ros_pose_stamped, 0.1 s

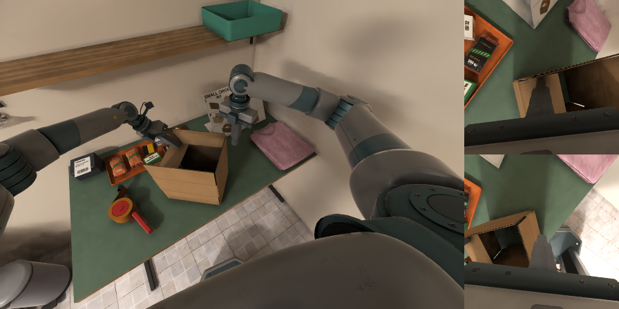R 556 -217 1127, -2 7 -100, -80 -60 -3, 0. L 720 18 1033, -2 -49 -87, -55 -72 42, 0. Base. Head -22 52. Camera 126 -30 1645, 57 -23 -79, -37 -93 0
right_pose: {position: {x: 0.5565, y: -0.2167, z: 1.1274}, orientation: {x: -0.893, y: 0.449, z: 0.025, w: 0.027}}
right_gripper: {position: 0.0000}
left_pose: {position: {x: 0.7198, y: 0.0181, z: 1.0331}, orientation: {x: 0.926, y: -0.279, z: 0.065, w: 0.247}}
left_gripper: {position: 0.0000}
base: {forward: 0.0000, left: 0.0000, turn_left: 0.000}
head: {pan: -0.383, tilt: 0.906}

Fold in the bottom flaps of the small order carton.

right_pose: {position: {x: 0.5492, y: -0.2174, z: 1.1148}, orientation: {x: -0.919, y: 0.393, z: 0.020, w: 0.020}}
right_gripper: {position: 0.0002}
left_pose: {position: {x: 0.7199, y: 0.0208, z: 1.0288}, orientation: {x: 0.927, y: -0.279, z: 0.064, w: 0.244}}
base: {forward: -0.0001, left: -0.0001, turn_left: 0.000}
